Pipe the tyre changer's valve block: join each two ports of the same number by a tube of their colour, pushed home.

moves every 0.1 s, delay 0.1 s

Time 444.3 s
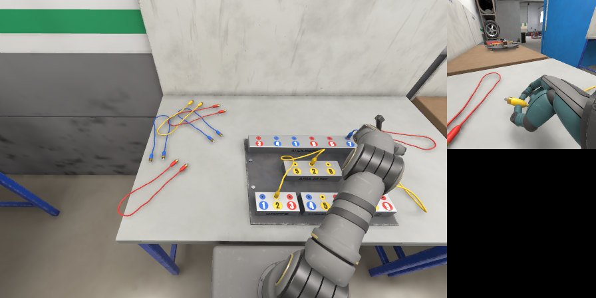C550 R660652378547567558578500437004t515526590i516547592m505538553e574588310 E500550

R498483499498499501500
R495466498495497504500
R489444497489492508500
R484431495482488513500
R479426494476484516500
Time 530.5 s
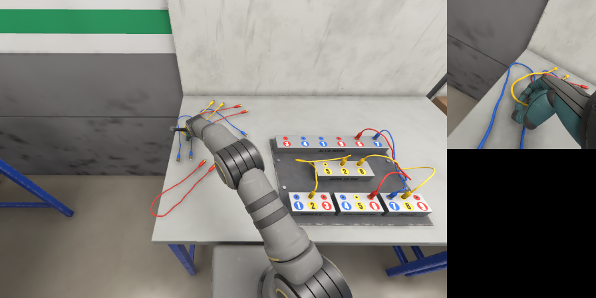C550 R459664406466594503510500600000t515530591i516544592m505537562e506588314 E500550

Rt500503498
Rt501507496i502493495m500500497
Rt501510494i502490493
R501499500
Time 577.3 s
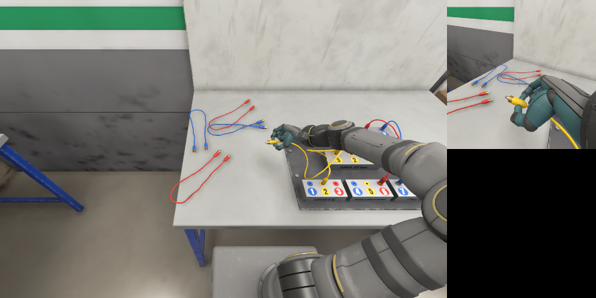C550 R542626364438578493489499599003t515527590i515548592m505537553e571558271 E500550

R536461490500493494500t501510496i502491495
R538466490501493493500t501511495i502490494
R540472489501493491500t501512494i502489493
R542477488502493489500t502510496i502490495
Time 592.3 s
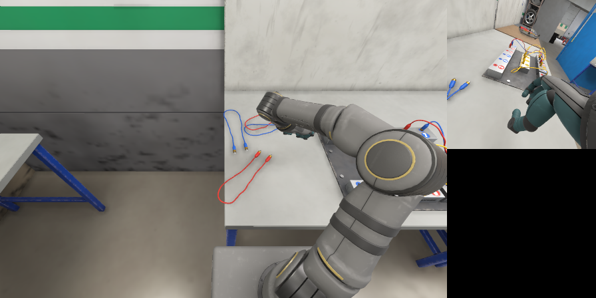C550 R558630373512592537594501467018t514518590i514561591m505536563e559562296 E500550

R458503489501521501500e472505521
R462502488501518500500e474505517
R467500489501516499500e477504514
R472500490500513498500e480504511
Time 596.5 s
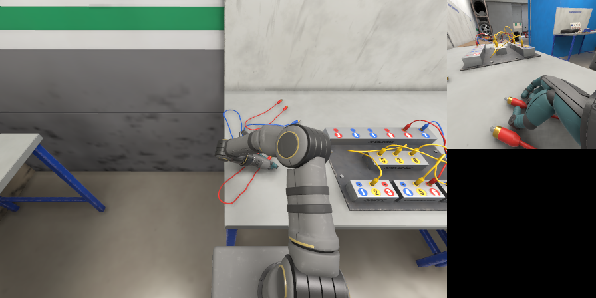C550 R544664372549567556575501434011t514523590i514557591m505536563e539582320 E500550

Rt500503500i500495500
Rt500503500i500495500
Rt500498500i501495500
Ri501495500
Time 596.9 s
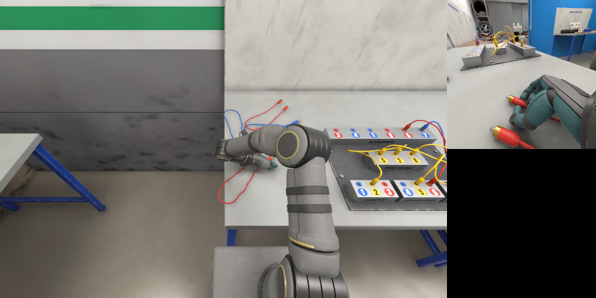C550 R544664372549567556575501434006t515525591i515551591m505536563e539582320 E500550

Ri501495500
Rt500502499i500498499
Rt500508498i501495497m500500498
Rt501513495i502492494m500500497
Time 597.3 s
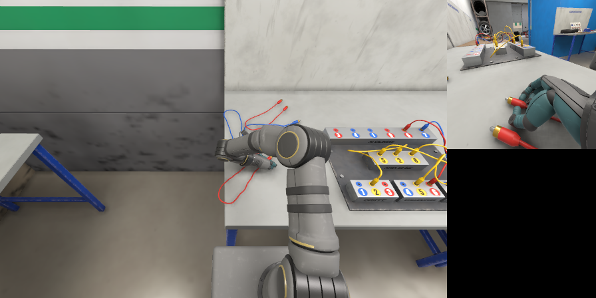C550 R544664372549567556575501434006t515523590i516547592m505536563e539582320 E500550

Rt501513495i502490494
R501499500t501511496i501492495m500500497
R501493500t500508497i499493496
R501484500
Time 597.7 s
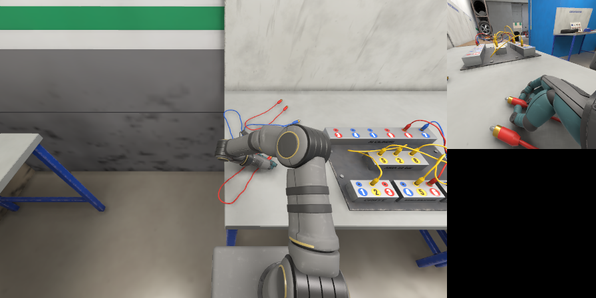C550 R544664372549567556575501434004t515526590i516547591m505537561e539582320 E500550

R501472500t501507498i500494498m500500497e505485491
R501462500t501506498i501495498e506480488
R501458500
R500460500m500500497
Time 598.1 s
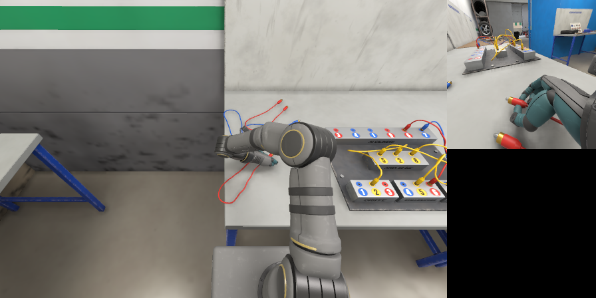C550 R544658372549567556575501434004t515526591i516547592m505538559e540578317 E500550

R500471500
R500484500
Rm500500498
hold
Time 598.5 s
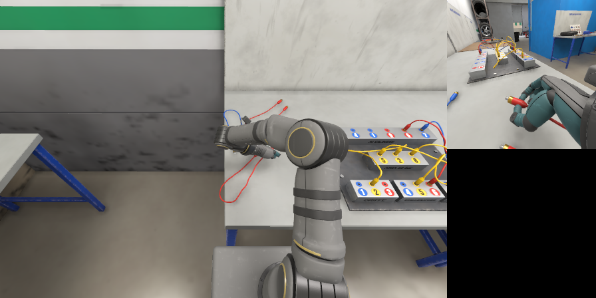C550 R544648372549567556575501434004t515526590i516547592m505538557e541573314 E500550

hold
Rm500500498
B500499500
B500492500
B501478500
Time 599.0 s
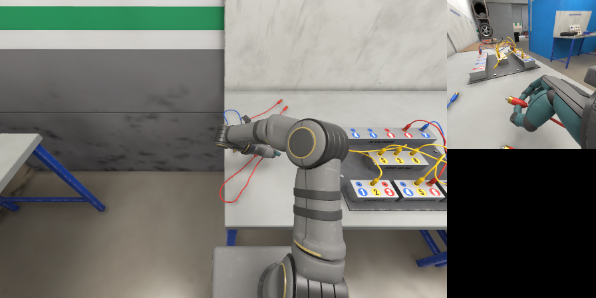C550 R544647372549567556575501434004t515526590i516547592m505538554e541573313 E500550

B501463500
B502450500
B502441501
B502438501
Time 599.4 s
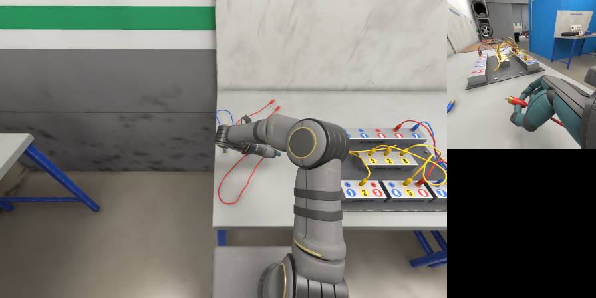C550 R544647372549567556575501434004t515526590i516547592m505538554e545573314 E500550

B502440501
B502447500
B502457500
B501471500
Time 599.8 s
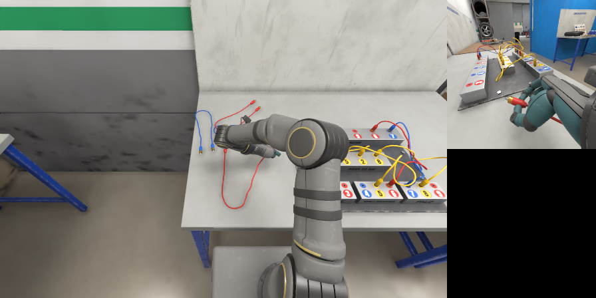C550 R543648372549567556575501434004t515526590i516547592m505538554e542573314 E500550

B501487500
B509498500
B521502500
B530501500
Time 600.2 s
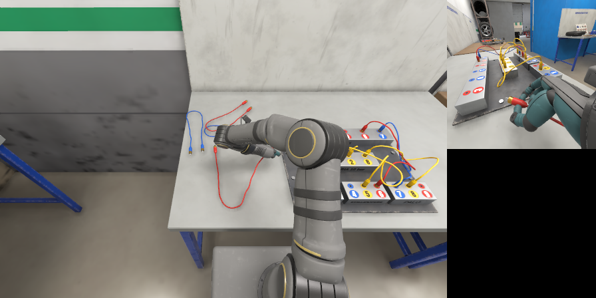C550 R544647373549567556575501434004t515526590i516547592m505538554e541573316 E500550

R502501503499500500500 B527500500
hold
hold
hold
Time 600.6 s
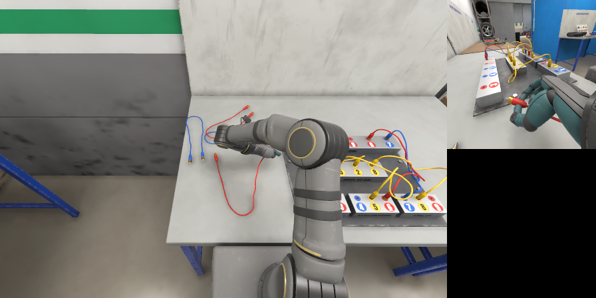C550 R544648372549567556575500434004t515526590i516547592m505538554e541573312 E500550

R500499499
hold
hold
hold
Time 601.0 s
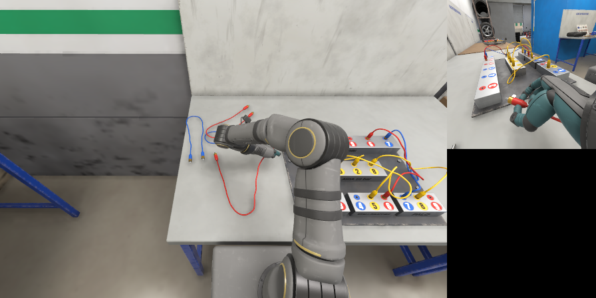C550 R544647372549567556575500434004t515526590i516547592m505538554e541573313 E500550

R502485500498498502500
R503470501495494504500
R505456502490488508500
R507450503485481511500
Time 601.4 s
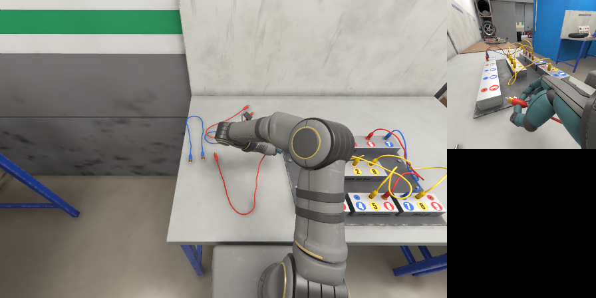C550 R544643372546570555577500436004t515526590i516547592m505538554e542571312 E500550

R508449503480477512500
R509451504477475513500
R509455505476474512500
R510458507475474511500
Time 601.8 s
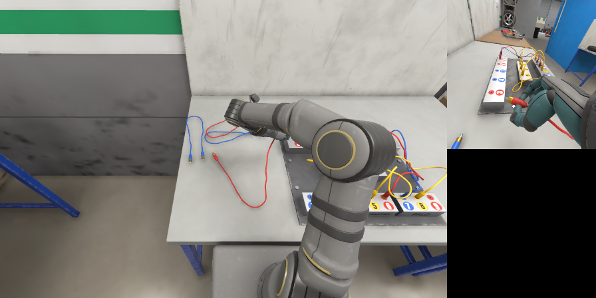C550 R545628373523585547589500455004t515526590i516547592m505538554e546560300 E500550

R513461509474473509500
R516464511474473507500
R520469513473473505500
R522474515473473504500
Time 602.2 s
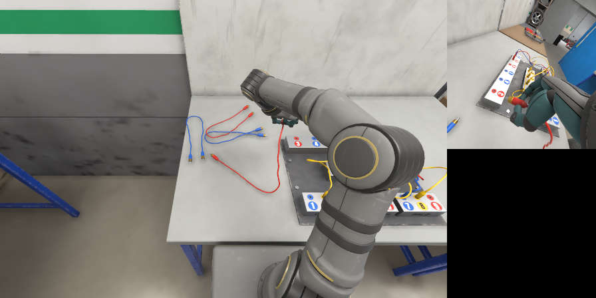C550 R549615376502597523599501485004t515526590i516547592m505538554e550557294 E500550

R525480518473473502500
R527486520473474500500
R529491521473474498500
R530496521473474496500t500507497i501494497m500500499
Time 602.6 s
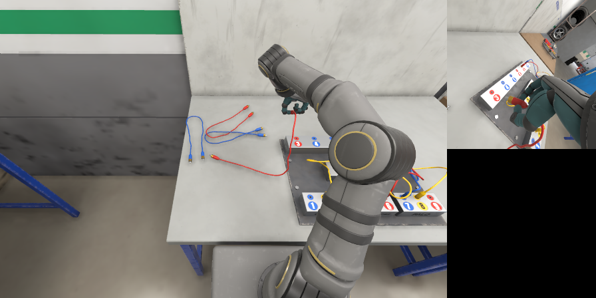C550 R556610380498600498600502509004t515526590i516547592m505538554e553561299 E500550

R531501521473474495500t500506498
R530506520473474493500t500508497i501493496
R529513520473474491500t501509497i501492496
R527520519474474489500t501510496i502491495
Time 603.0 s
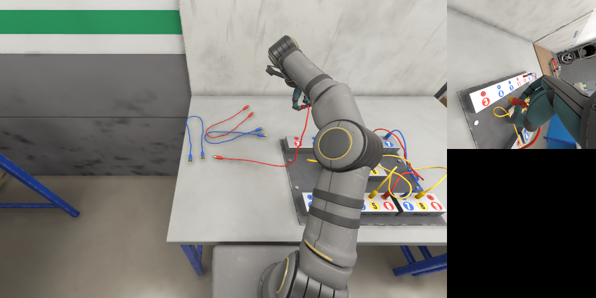C550 R566611386509594467592504538004t514526590i515547592m505538553e552573312 E500550

R522529516475474487500t502511495i502490494
R517537513477474486500t502512495i503489494
R510546509479476486500i501488493
R506553506482479487500t502510496i501490494
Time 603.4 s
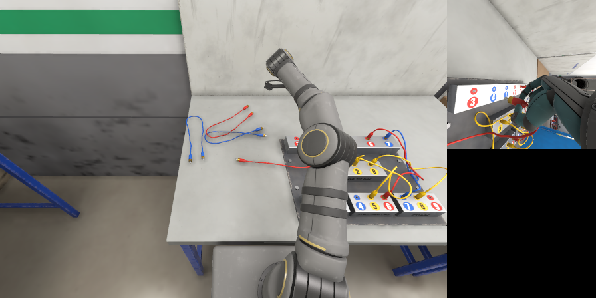C550 R573619389530582451581505558003t514527590i515547592m505538553e550580317 E500550

R502556503488485491500t501506497i501493496
R502554501t501505498i501494497
R502547500
R501538500
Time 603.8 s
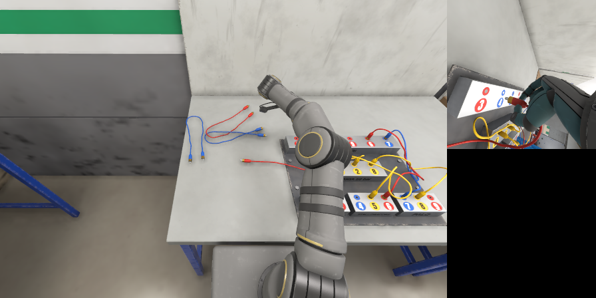C550 R574635390545572447572506570004t515526590i515547592m505538553e550585319 E500550

R500524500500500500500
R500513500
hold
hold
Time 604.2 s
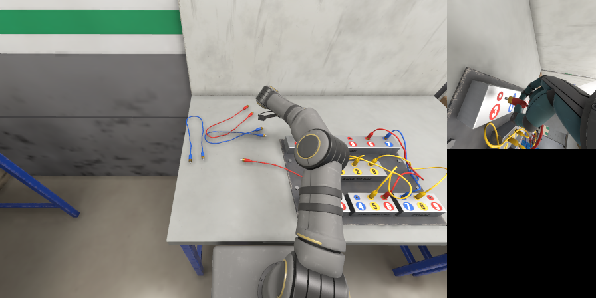C550 R574643390546571447571506570004t515526590i516547592m505538553e551588321 E500550

hold
hold
R500501500500500498500
R500503500500500496500
R500504500500500494500
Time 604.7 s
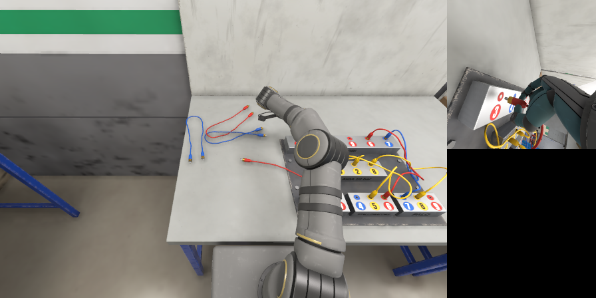C550 R574644390546571447571506570004t515526590i516547592m505538553e551588321 E500550

R500505500500500493500
R500504500
R500505499
R500505499
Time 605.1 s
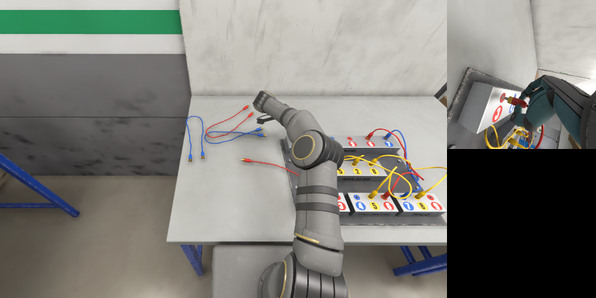C550 R575645390551568447572501570004t515526590i516547592m505538553e550590322 E500550

R500505499
R500504499
R500504500
R500504500i501493496
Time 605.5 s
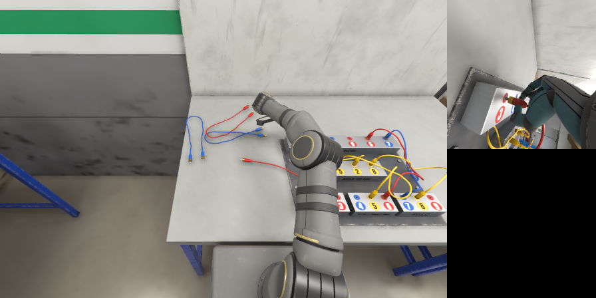C550 R574646390551568447572500570004t514526590i516547592m505538553e549590322 E500550

Rt502508497i501492495
Rt502509497i501491495
Rt502510496
Rt502511496i502490494
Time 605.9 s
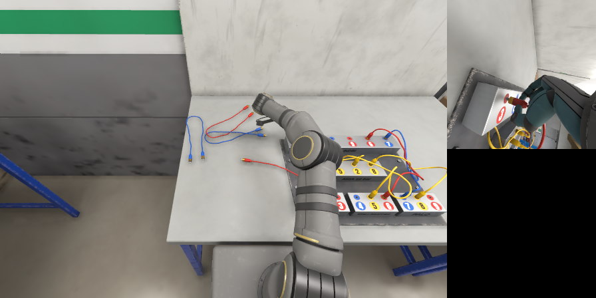C550 R574647390551568447572500570003t514526590i515547591m505538553e549591322 E500550

Rt503512495i503489493
Rt503514494i503487492
R500503499t503518491i503483488
R500505499i504483488
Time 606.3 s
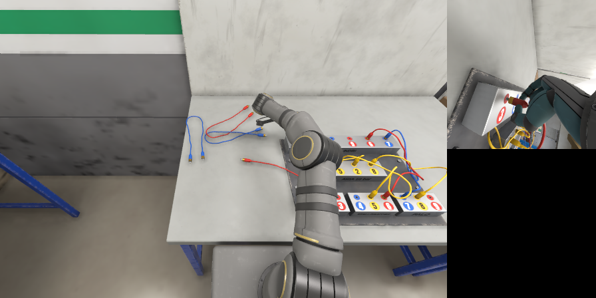C550 R574647390551568447572500570003t514527590i515547591m505538553e549591322 E500550

R499507498t504519491
R499508498
hold
hold
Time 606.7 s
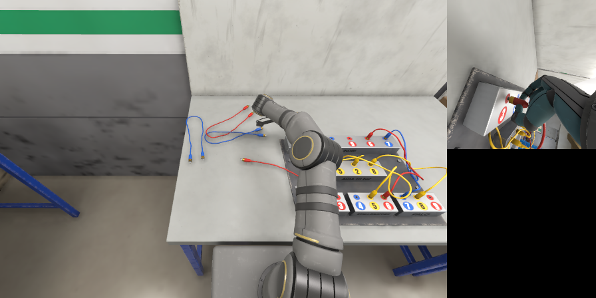C550 R574647390551568447572500570002t514528590i515547592m505538553e549591322 E500550

hold
hold
hold
R498507499t505524484i506476480
R498509499t506526482i507475477
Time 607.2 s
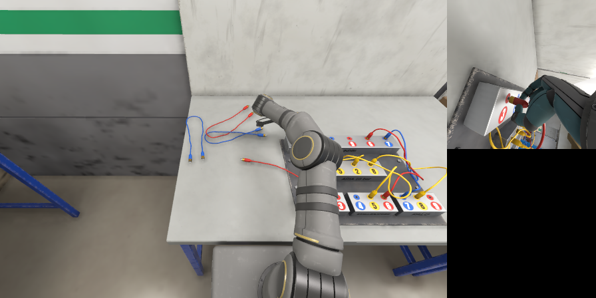C550 R574648390551568447572500570002t514528590i515548592m505538553e549591322 E500550

R497510499
R497511499t506527482
R497511499t505526481
hold
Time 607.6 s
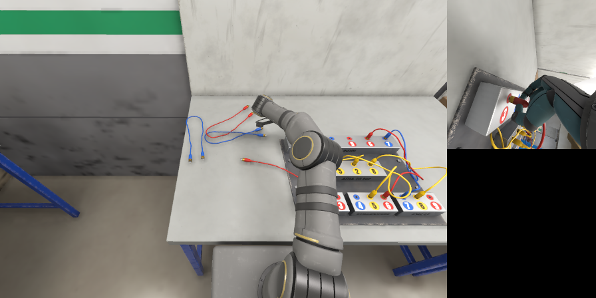C550 R574648390551568447572500569002t514529589i515548592m505538553e549591323 E500550

hold
hold
hold
R499503500
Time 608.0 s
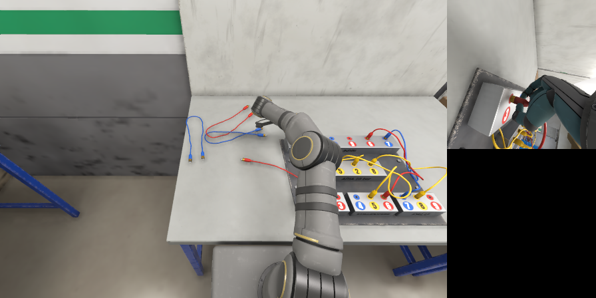C550 R574649390551568447572500569001t514530589i515549592m505538553e549591323 E500550

R500499500500500500500i507473477
Rt504518489i505480485m500500502
R501499500t501503499i501497496m500500505
Rt500490502i499510499m500498507
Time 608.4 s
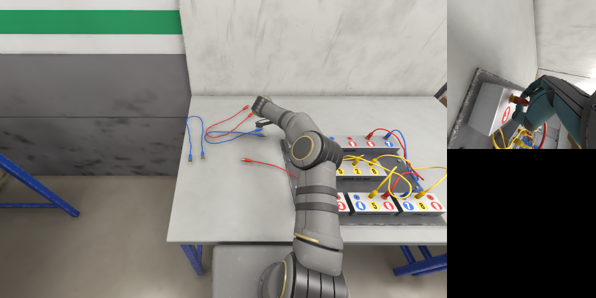C550 R574649390551568447572500569001t514530589i515549592m505538553e549591322 E500550

Rt499488502i498513499m500499507
Rt499486503i498513500m500500508
Rt499493500i499507500m500501508
Rt500498499i500501500m500501506
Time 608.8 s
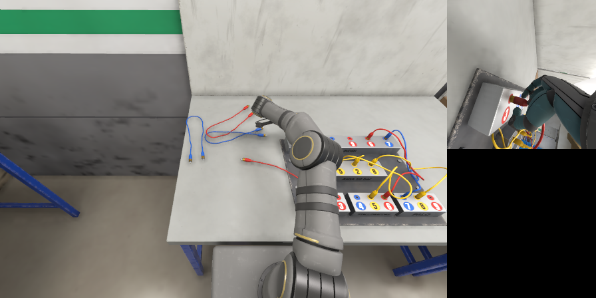C550 R574649390551568447572499570016t514519591i514560591m505536559e550591322 E500550

R501501500t500501499m500502506
R500499501
R498496504t500501500
R494487508
